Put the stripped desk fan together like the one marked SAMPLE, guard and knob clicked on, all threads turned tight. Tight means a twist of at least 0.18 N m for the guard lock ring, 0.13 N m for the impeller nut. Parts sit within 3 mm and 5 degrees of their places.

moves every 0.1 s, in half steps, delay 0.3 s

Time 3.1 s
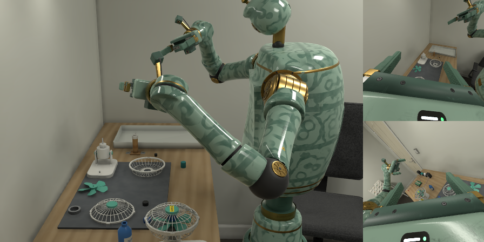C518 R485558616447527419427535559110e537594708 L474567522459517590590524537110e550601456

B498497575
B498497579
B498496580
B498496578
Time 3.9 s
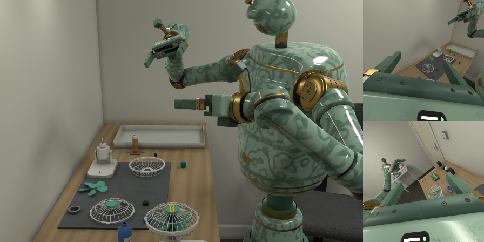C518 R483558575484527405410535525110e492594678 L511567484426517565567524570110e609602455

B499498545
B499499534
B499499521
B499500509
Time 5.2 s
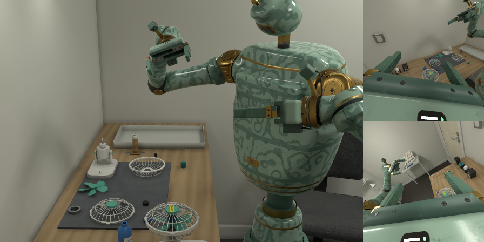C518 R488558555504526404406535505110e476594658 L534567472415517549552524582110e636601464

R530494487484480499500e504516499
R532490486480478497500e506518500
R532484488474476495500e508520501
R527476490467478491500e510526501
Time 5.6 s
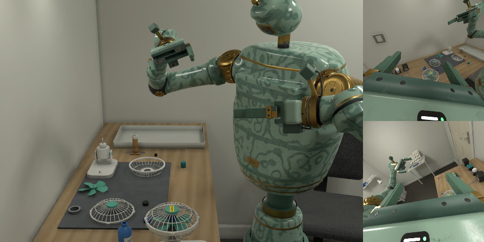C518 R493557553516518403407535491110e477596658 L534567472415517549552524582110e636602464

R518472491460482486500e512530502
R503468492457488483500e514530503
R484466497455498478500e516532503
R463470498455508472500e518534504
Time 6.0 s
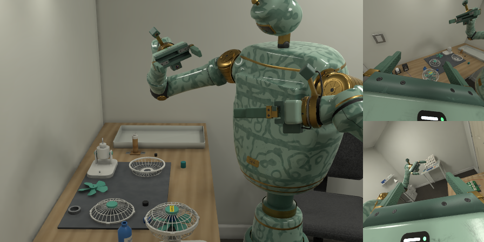C518 R499553550531495405412536469110e479601658 L534567472415517549552524582110e636601464

R436482497459520465500e519536500
R408500497465532460500e522536503
R388526499473544457500e525536507
R373562500486554455500e526536509
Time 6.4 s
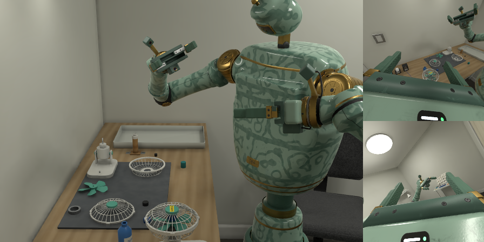C518 R491547549522460411417541461110e482608659 L534567472415517549552524582110e636601464

R368596503501560454500e526534509
R371634506518562453500e526532509
R382670512533562454500e528530510
R405698522547558455500e528530510
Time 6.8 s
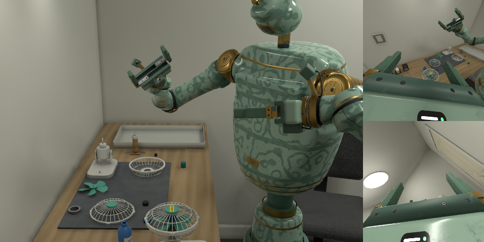C518 R466558549476450417424563485110e487615661 L534567472415517549552524582110e636601464

R433716534562552456500e528528510
R463726546572544457500e528526510
R493720557577532461500e528524510
R519712566579522462500e528522510
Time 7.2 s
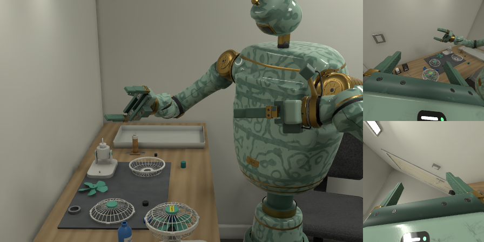C518 R445604555430498429455579543110e494622663 L534567472415517549552524582110e636602463

R541690570578512466500e527520507
R557666573575502467500e525516507
R565644574570496469500e523516508
R567620570563492471500e521514507
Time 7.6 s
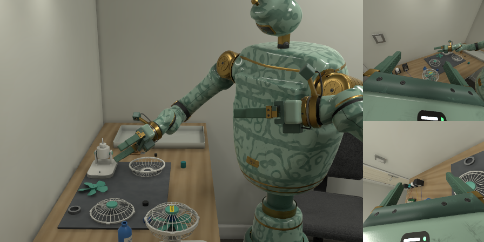C518 R448642566426545450479555581110e500626665 L534567472415517549552524582110e636601464

R561594562553488474500e518512504
R555574555544488477500e515508505
R546554544534490482500e511506504
R533536533525492488500e509506503
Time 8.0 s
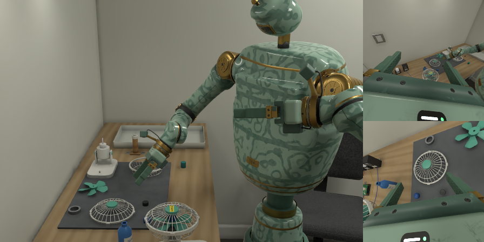C518 R462669581441577475481517597110e504629667 L534567472415517549552524582110e636601464

R521520520515494493500
R510508508
hold
hold
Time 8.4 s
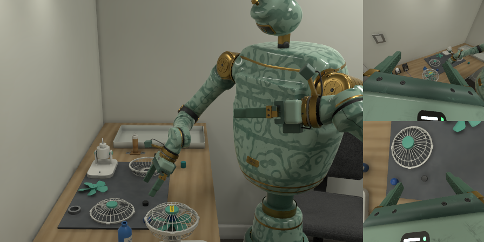C518 R469677588450586487475500597110e506630668 L534567472415517549552524582110e636602464

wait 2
R500500500500500500460
R500500500500500500460
R500498500500500500460
R499498502500500500468
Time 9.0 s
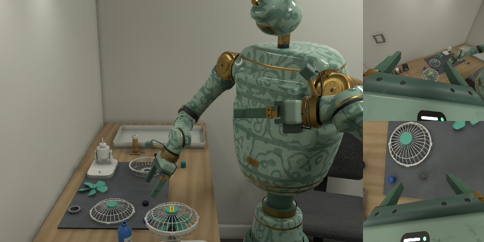C518 R470678588450586487475500597098e506630667 L534567472415517549552524582110e636601464

hold
hold
hold
hold
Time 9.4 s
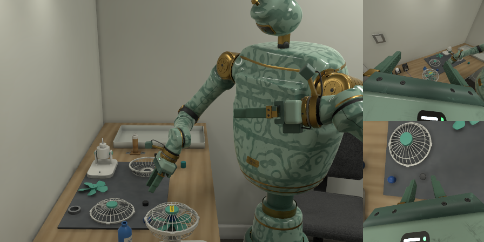C518 R470677589450586487475500597038e506630668 L534567472415517549552524582110e636601464

R493514495
R486530493
R482542490501500498500
R482546490
R486540493
R491532497
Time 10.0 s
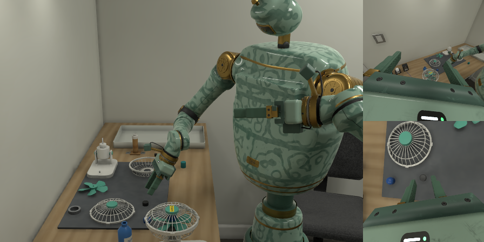C518 R468682588451586487475500597038e506631665 L534567472415517549552524582110e636601464

R494520498
R496512499
hold
hold
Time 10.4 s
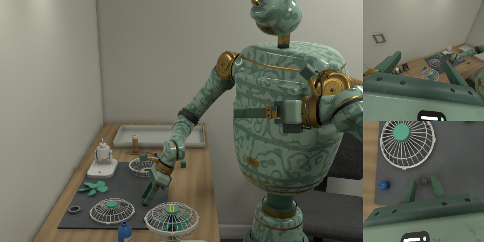C518 R465690586451586487475500597038e506632663 L534567472415517549552524582110e636601464

hold
R499500502502500501500
hold
hold
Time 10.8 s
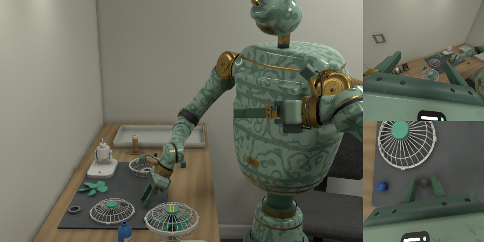C518 R465691586451586487475500597038e506632663 L534567472415517549552524582110e636601464

hold
R502498501500500500462
hold
hold
hold
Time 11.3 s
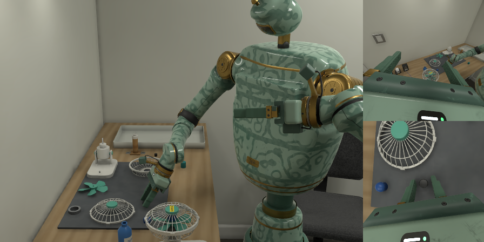C518 R464691586451586488475499597036e506632663 L534567472415517549552524582110e636601464

hold
R500500500
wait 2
R497482503498502499500
R492466510499506497500
R477462530501512498500
R460466548501518498500
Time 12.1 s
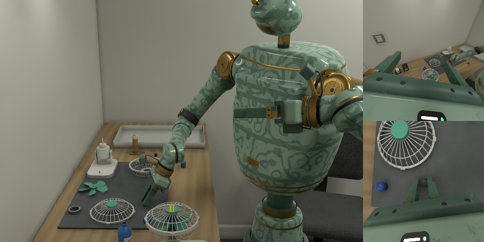C518 R464690586451586488475499597020e506632663 L534567472415517549552524582110e636602464

R446470564499522496500
R439474572499526496500
R435480577501530498500
R437482578501532498500
